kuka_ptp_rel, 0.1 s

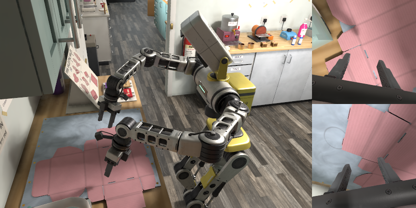R joints 104 13 -104 69 -84 69 15, 587 -24 90, 30 12 -95, -63 77 -11, 62. L joints 105 50 -102 84 -88 73 3, 568 286 97, 32 -6 -95, -50 -86 -11, 62. Torso joints 390. Base. Camera 537 993 842, -16 -82 -55, -98 19 1

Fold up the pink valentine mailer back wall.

R: PTP_REL {A1 -1.25, A2 -3.35, A3 -0.27, A4 -5.38, A5 -0.56, A6 -1.33, A7 7.12}
R: GRIP(55.8)
L: PTP_REL {A1 -0.96, A2 -0.06, A3 -0.54, A4 -2.88, A5 -0.31, A6 -2.25, A7 6.48}
L: GRIP(56.2)
